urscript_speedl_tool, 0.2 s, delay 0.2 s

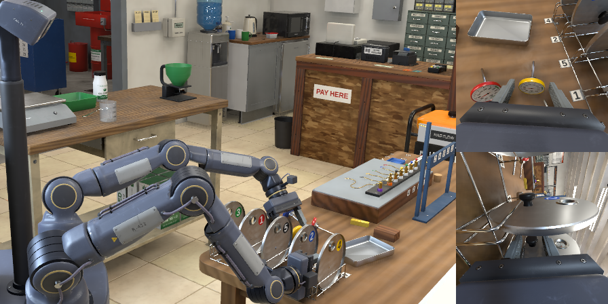R 273 731 1415, 72 6 69, 3 -100 5, 41. L 237 765 1694, 44 74 -50, -79 5 -61, 72. Camera 793, 1 29 96, 100 -3 0

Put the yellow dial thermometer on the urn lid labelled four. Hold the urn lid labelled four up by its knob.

speedl(in_tool([0.000, 0.000, 0.000, 0.00, 0.00, 0.00]), a=5) # right
rq_move(253) # right
speedl(in_tool([0.000, 0.003, -0.001, 0.02, 0.00, -0.03]), a=5) # left
rq_move(181) # left
